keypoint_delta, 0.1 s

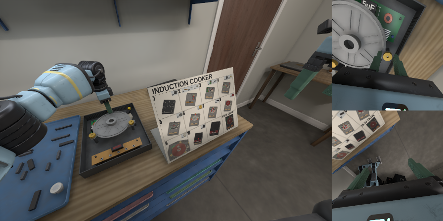R 380 152 250, 0 100 0, 99 0 13, 110. L -306 379 455, 0 100 -1, -58 1 82, 32. Base. Camera 1306, 0 65 76, 100 0 0

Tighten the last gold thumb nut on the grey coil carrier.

R500500500 L500500500484500482516500518 B500500500
